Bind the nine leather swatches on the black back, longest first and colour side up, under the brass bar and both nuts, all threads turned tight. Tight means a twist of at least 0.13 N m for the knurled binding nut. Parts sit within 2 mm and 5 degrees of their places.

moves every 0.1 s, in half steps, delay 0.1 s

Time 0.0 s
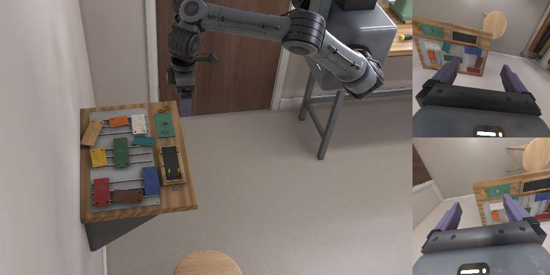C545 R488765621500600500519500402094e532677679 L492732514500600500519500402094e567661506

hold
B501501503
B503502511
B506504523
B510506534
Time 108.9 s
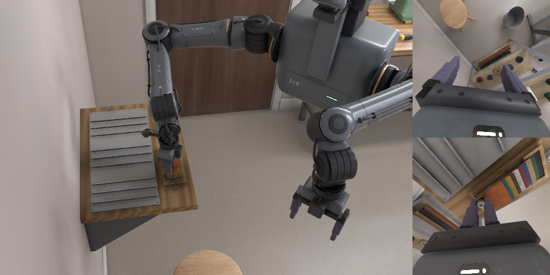C545 R480819523500600500546500589017e468727591 L573732409500600500583500445094e632661457

R500502500500616500500
R500502500500618500500e500502502
R500502500500618500500e498486498
R500502500500616500500
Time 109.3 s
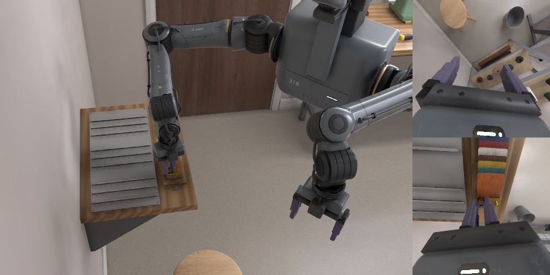C545 R480819523500600500598500519017e468726591 L573732409500600500583500445094e632661457

R500502502500616500500
R500502502500618500500
R500502500500612500500e500502500
R500502500500588500500
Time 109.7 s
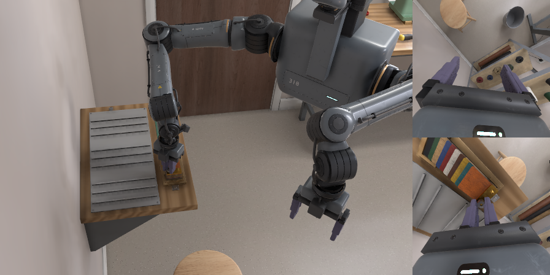C545 R480819523500600500571500429017e468727591 L573732409500600500583500445094e632661457

R500502500500558500500
R500502500500530500500
hold
hold
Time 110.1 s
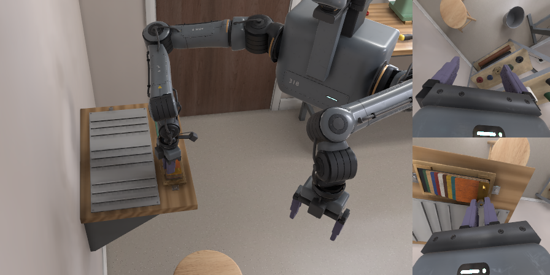C545 R480819523500600500549500413017e468728591 L573732409500600500583500445094e632661458

R500500500500500500500
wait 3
R500500500500500500510
R500500500500500500504
hold
hold
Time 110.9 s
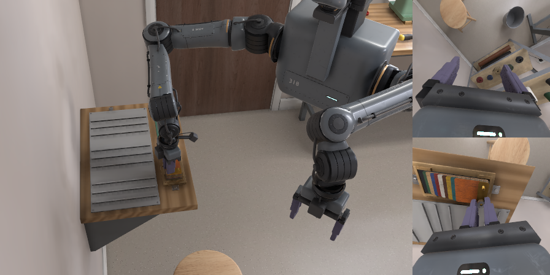C545 R480819523500600500548500412027e468728591 L573732409500600500583500445094e632661458

hold
hold
R500500500500496500500
R500500500500468500500
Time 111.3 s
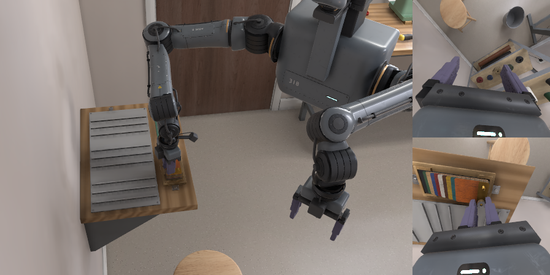C545 R480819523500600500549500413021e468728591 L573732409500600500583500445094e632661458

R500502500500432500500
R500502500500404500500
R500500500500390500500
R500500500500384500500e498488498
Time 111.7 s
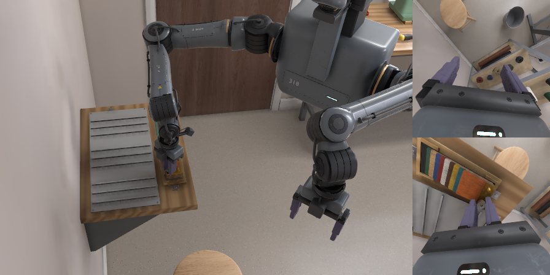C545 R480819523500600500588500452021e468727591 L573732409500600500583500445094e632661458

R500500500500382500500
R500500500500384500500
R500500500500384500500
R500500500500382500500
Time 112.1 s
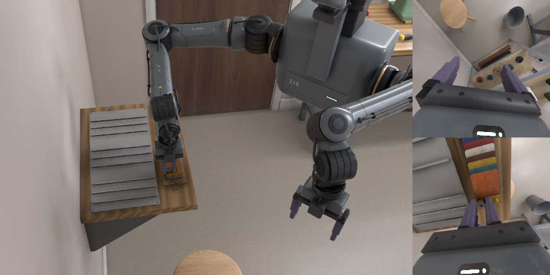C545 R480819524500600500593500537021e468726591 L573732409500600500583500445094e632661458

R500500500500382500500e499490494
R500500500500384500500
R500500500500384500500
R500500500500382500500
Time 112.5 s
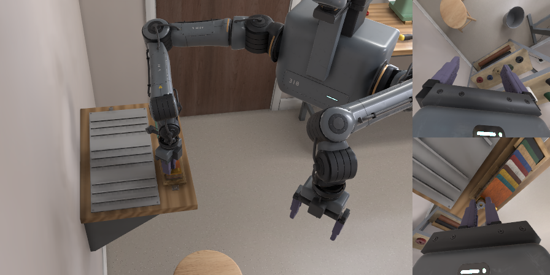C545 R480819523500600500529500596021e467724590 L573732409500600500583500444094e632661457

R500500500500382500500e500492496
R500500500500382500500
R500500500500384500500
R500500500500384500500e498488500
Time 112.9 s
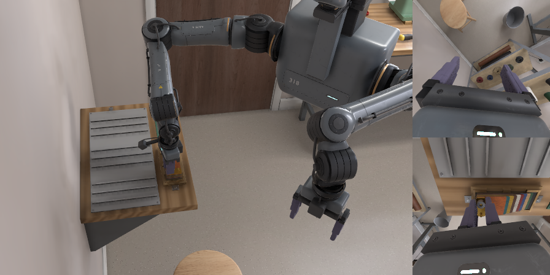C545 R480819524500600500444500583021e467723590 L573732409500600500583500444094e633661457

R500500500500382500500
R500498500500382500500
R500500500500384498500
R500500500500384498500e500492496
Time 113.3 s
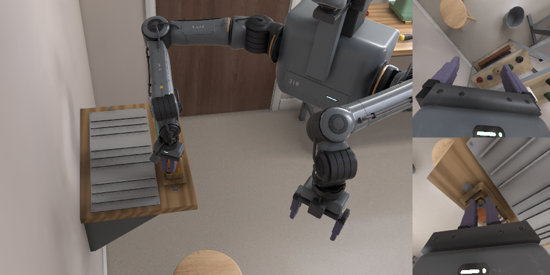C545 R480819523500600500400500508021e467721589 L573732409500600500583500445094e632661458

R500500500500384500500
R500500500500392500500
R500500500500404500494e500492496
R500500500500438500500
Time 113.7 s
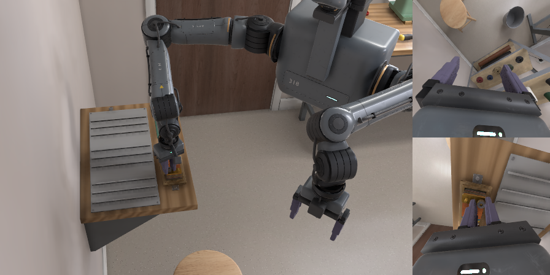C545 R480819523500600500427500432021e467719588 L573732409500600500583500445094e632661458

R500500500500476500500
hold
hold
R500500500500500500496
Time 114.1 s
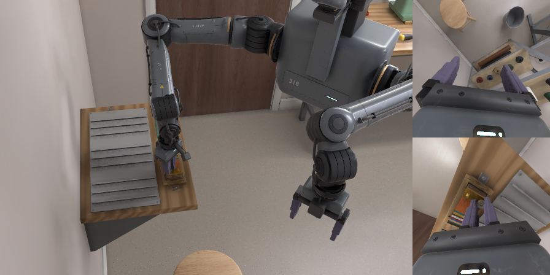C545 R480819523500600500442500419017e467719588 L573732409500600500583500445094e632661458

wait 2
R500500500500504500500
R500500500500532500500
R500500500500568500500
R500500500500596500500
R500500500500610500500e500504502
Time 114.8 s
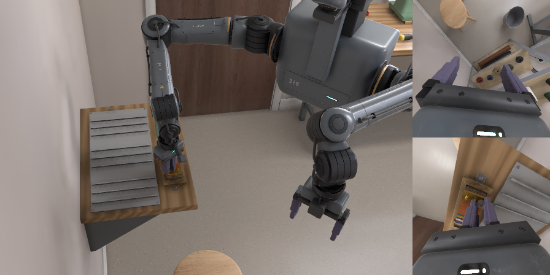C545 R480819523500600500417500444017e467720589 L573732409500600500583500445094e632661458

R500500500500614500500
R500500500500616500500
R500500500500618500500
R500500500500618500500e500504502
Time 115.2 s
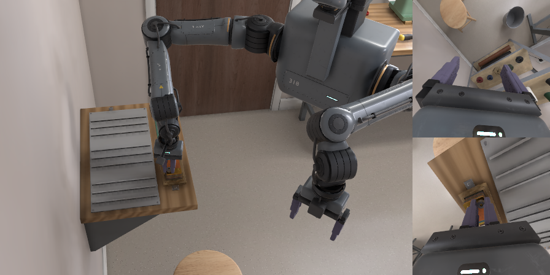C545 R480819523500600500407500538017e467722590 L573732409500600500583500444094e632661457

R500500500500618500500
R500500500500618500500
R500500500500618500500
R500500500500616500500e500502502
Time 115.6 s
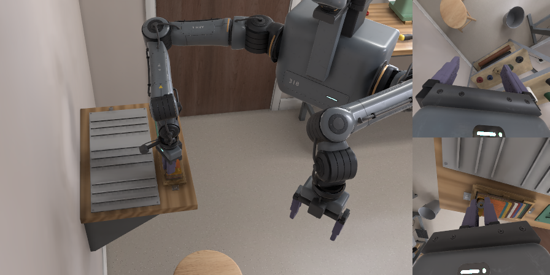C545 R480819523500600500461500592017e467724590 L573732409500600500583500445094e632661458

R500500500500616500500
R500500500500616500500
R500500500500618500500
R500500500500618500500
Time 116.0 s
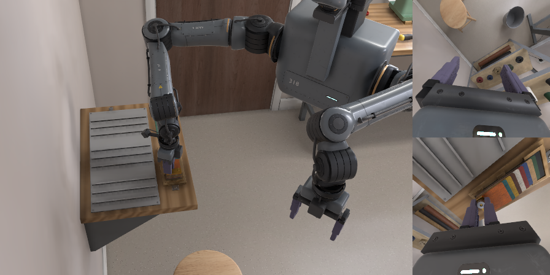C545 R480819523500600500547500588017e468725591 L573732409500600500583500445094e632661458

R500500500500618500500e500502502
R500500500500618500500
R500500500500616500500
R500500500500616500500
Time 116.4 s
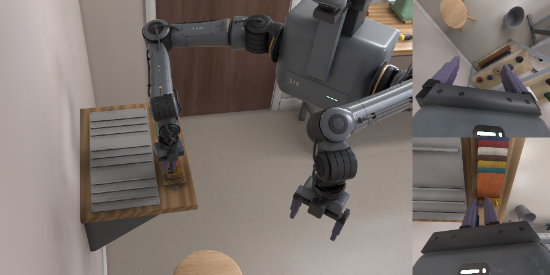C545 R480819523500600500600500508017e468726591 L573732409500600500583500444094e632661458

R500502500500618500500
R500502500500618500500e500502500
R500500500500608500500
R500500500500596500500
